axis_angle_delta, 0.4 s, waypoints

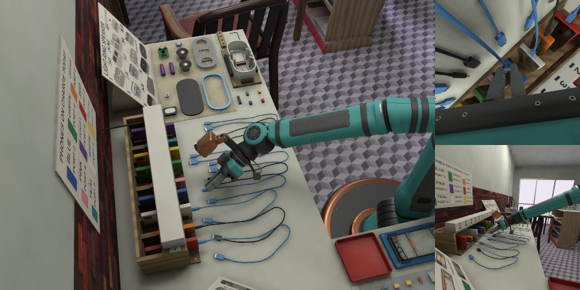R 695 -277 902, 85 14 -51, 18 83 53, 11. Camera 889 310 1964, -21 -55 -81, -92 39 -3

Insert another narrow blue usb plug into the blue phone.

position: 1.8 -0.3 0.6; rotation: 1.00 -0.05 -0.07 36.5; gripper: 0.0
